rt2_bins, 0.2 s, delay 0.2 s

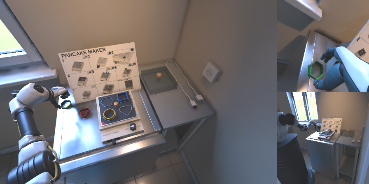R 682 -287 904, -1 -1 -100, 77 -64 0, 61, tips 15 9 124, 24 85 125, 6 85 126, -10 40 66, -22 39 60. Base. Camera 76 -374 1503, 51 -39 -77, -60 -80 0

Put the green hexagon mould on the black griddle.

0 128 128 128 128 128 128 93 128 128 128 128 128 128 128 128 128 128 128 128 128 128 128 128 128 128
